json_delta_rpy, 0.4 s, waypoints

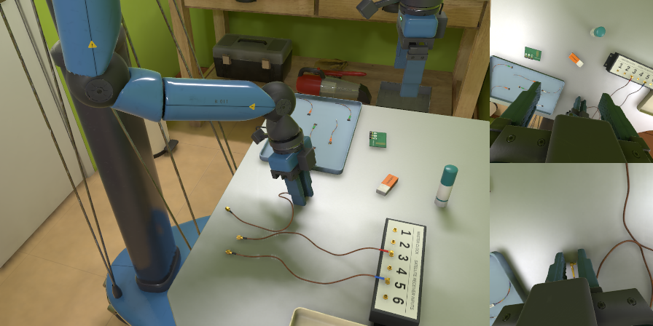R 348 -144 795, 25 -12 -96, -44 -90 0, 22. L 528 -69 1045, 0 0 -100, 0 -100 0, 94. Camera 375 -825 1456, -16 75 -64, 99 16 -6

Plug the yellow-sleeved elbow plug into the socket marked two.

{"right": {"position": {"x": 0.2, "y": 0.0, "z": -0.3}, "rotation": {"roll": -0.3, "pitch": 0.3, "yaw": -0.1}, "grip": 0.00}, "left": {"position": {"x": 0.0, "y": 0.0, "z": -0.1}}}
